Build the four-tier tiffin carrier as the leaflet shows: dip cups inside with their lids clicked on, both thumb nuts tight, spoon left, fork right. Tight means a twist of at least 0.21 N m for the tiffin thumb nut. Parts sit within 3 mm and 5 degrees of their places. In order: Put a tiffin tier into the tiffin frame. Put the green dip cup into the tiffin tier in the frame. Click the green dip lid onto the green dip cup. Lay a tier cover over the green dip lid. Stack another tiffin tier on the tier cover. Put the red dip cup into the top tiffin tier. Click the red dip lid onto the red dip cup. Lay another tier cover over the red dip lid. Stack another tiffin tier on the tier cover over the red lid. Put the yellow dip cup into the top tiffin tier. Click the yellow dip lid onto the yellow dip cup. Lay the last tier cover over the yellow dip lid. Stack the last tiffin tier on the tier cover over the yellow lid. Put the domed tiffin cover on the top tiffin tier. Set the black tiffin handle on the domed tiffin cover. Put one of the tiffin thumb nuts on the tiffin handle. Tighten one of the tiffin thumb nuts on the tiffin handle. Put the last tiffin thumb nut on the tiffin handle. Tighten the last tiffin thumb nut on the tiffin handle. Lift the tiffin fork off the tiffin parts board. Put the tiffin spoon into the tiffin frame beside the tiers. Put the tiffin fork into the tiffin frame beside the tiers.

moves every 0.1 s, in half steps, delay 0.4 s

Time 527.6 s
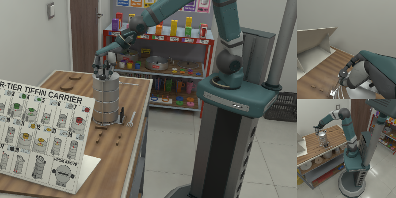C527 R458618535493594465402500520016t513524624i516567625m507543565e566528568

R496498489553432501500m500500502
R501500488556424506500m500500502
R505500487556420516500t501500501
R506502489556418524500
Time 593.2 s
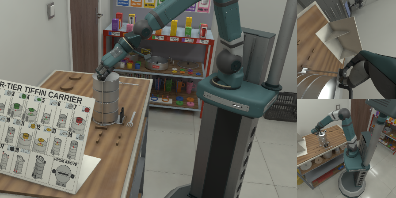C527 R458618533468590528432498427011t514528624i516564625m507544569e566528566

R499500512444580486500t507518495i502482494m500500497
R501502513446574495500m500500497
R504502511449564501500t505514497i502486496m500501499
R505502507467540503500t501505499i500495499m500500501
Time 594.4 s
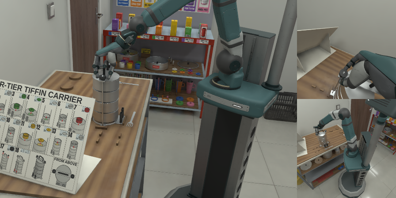C527 R458618534493594465402500520017t512524624i516568626m507544565e566528568

R498498491541450499500m499500505
R498498489553432501500i499501500m500500502
R501500488556424508500t501500500m500500502
R503500488556420516500
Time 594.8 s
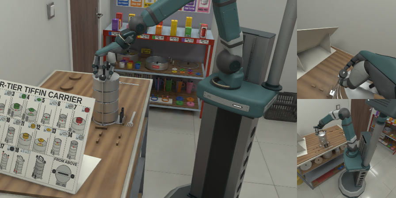C527 R458618534496596471401500513018t514524624i516569626m507544571e565528568

R506502489556418524500
R510502490554420534500
R512504492550426542500t500504501i500494500
R513504495545438548500
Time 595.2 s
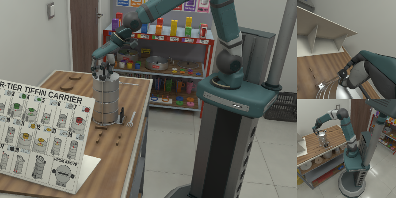C527 R458618534496600508408499462019t515523624i515571626m506543573e562529566

R513506497539450549500t500504500i500494500
R509504498523470534500t500506500i500498500
Rt500505499i501494499
R500500498502498502500t501511497i502486496m500500498
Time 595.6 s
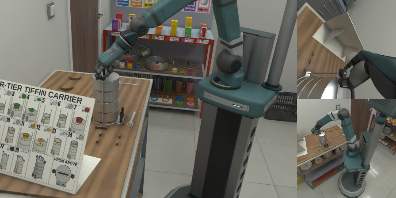C527 R458618533463588530436499423016t515525624i515568626m506543574e566528566

R498500500497502495500t502518494i503480493m500500497
R494498501484520478500t502520494i503479493m500500497
R491494502470540459500t502521493m500500497
R489494504458556450500m500500497
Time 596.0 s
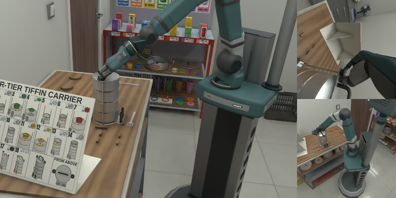C527 R459618533441574532451499413012t515528625i515566626m506543573e569527567

R489494506453566453500m500500497
R490496508449576460500m500500497
R492498510445580470500
R496498511443582478500m500500497
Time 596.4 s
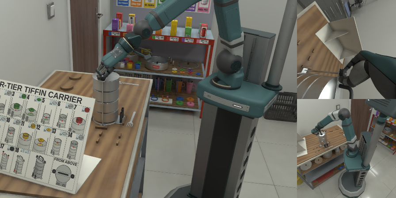C527 R458618533463588529436499423010t515529624i515565625m506544570e567527566

R497500512444580486500
R501502513444574494500m500500497
R504502511449564501500t502515496i502485496
R502500509467540503500t501505499i501495499m500500501
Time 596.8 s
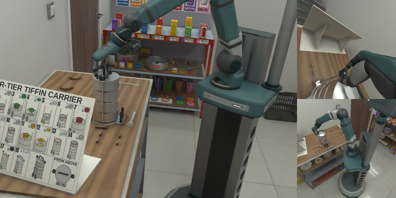C527 R458618533498600503405499468010t515529624i515565625m506544567e562529566

R501500504t500499500i500501500
Rt500497500i500503500
Rt500495500i500504500
hold
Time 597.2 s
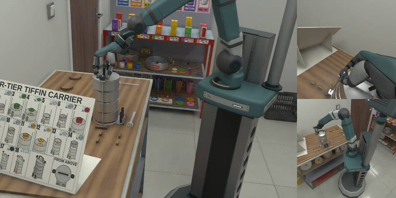C527 R458618534494594467401500517010t514529624i515565626m506544564e565528568

Rm500500502
Rt501499500m500500505
R498500500504496499500m500500506
R497498495521474498500m500500505
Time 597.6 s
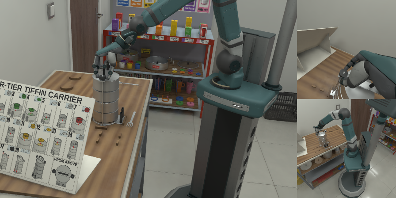C527 R458618534493594465402500520016t514525624i515569626m506544566e566528568

R498498491541450499500
R498498489553432501500m500500502
R501500488556424508500m500500502
R503500488556420516500
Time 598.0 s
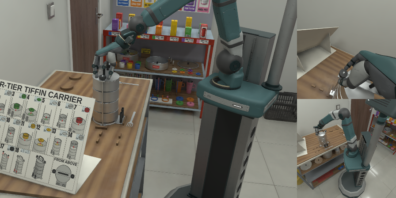C527 R458618534494594468401500517018t515524624i515570626m507543571e565528568

R506502489556418524500
R510502490554420534500
R512504492550428542500t500505500i500493499
R513504495545438548500
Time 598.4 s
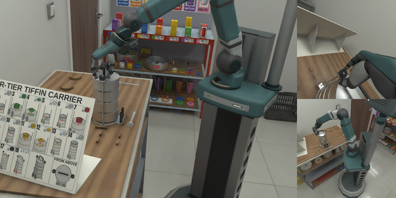C527 R458618534498600503405499469018t515523624i515570626m507543573e562529567

R513506497539448549500
R509504498523470534500t500504500i500501500
R504502499509488514500t501504499i501496499
R500500500502498502500t501510497i502488497m500500498
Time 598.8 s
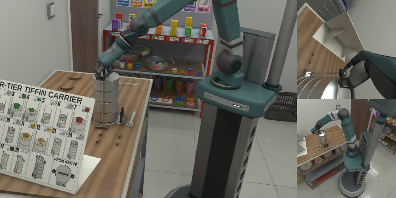C527 R458618533463588530436499423015t515525624i515567625m507543574e566528566

R498500500497504495500t501517495i503480494m500500497
R494498501485520476500t501518494m500500497
R491494502470538459500i503481494m500500497
R489494504458556450500m500500497
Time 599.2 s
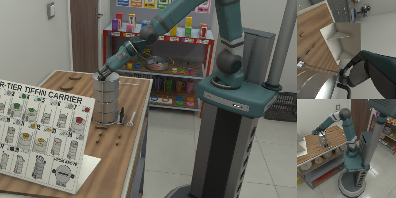C527 R459618533441574532452499413011t516528624i515566625m507543574e569527567

R489496506453568453500t502518495m500500497
R490496508449576460500m500500497
R492498510445580470500
R495498513445582480500t504519494m500500497
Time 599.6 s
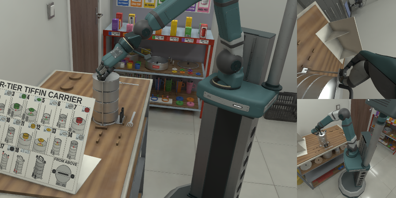C527 R458618533463588530436499423010t515529624i516564625m507543570e567527566

R499500514444580486500
R501502513444574494500t505519494m500500497
R504502511449564501500t504514496i502486496
R502502509467540503500t501505499i500495499m500500501
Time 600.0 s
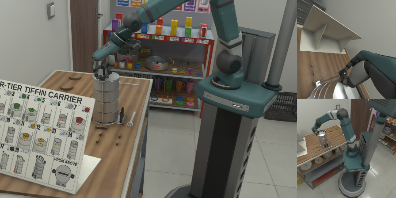C527 R458618533498600503405499468010t513529624i516564625m507543567e562529566

Rt500499500i500501500
R500500502t500496500i500503500
Rt499495500i500504500
Rt500497500
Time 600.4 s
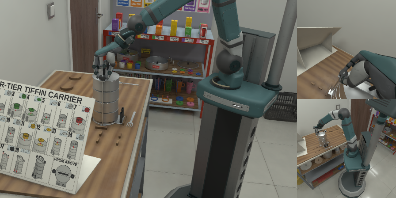C527 R458618534493594466402500519010t514529624i516564625m507543564e565528568

Rt500498500m500500502
Rt501499500m500500505
Ri499501500m500500506
Rt501499500m499500506
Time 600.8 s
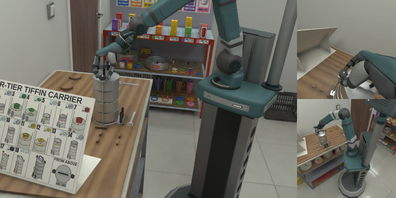C527 R458618534493594466402500520016t513525624i516568625m507543566e566528568

Rt501500500
Ri500501500
hold
Rm500500501
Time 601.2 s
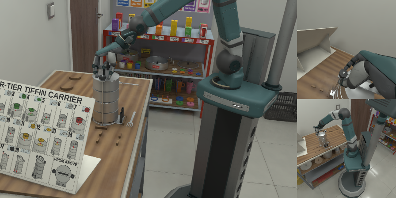C527 R458618534493594466402500520018t514524624i515569625m507543571e566528568

hold
R500500500504496499500
R499498496521474498500
R498498491541450499500
R498500489553432501500
R501500488556424508500
R505500487556420516500
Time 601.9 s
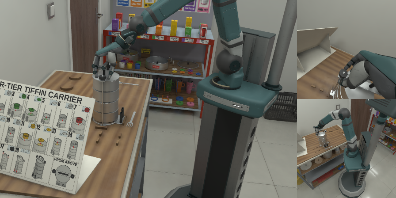C527 R458618534493594466402500519018t515524624i515571626m506543574e565528568

R506500489556418524500
R508502490554422534500
R512504492550428542500t501504500i500494500
R513504495545438548500
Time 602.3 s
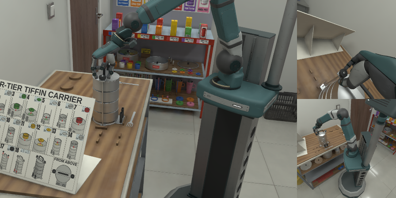C527 R458618534499600499403499475018t515524624i515571626m506543574e562529567

R513506497539448549500
R509504498523470534500t500503500i500499499
Ri501494499
Rt500510498i502486497m500500498
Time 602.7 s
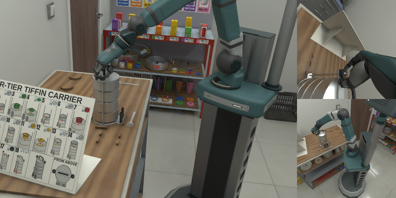C527 R458618533463588530436499423015t515525624i515568626m506543574e567527566

R498500500497502495500t501515496i503481495m500500497
R494498501484518478500t500509498i501488497m500500497
R489496502470540459500t500507498i500492497m500500497
R489496506458556450500m500500497
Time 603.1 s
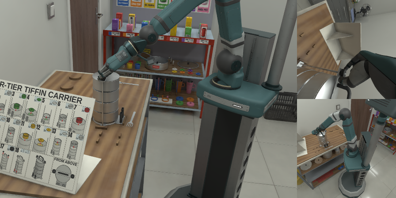C527 R459618533441574532451499413013t516527624i516567626m506543574e569527567

R488496508453568453500t501508498i501492498m500500497
R490496508449574460500m500500497
R492498510446580468500t503508498i501491498m500500497
R495498513445582478500m500500497
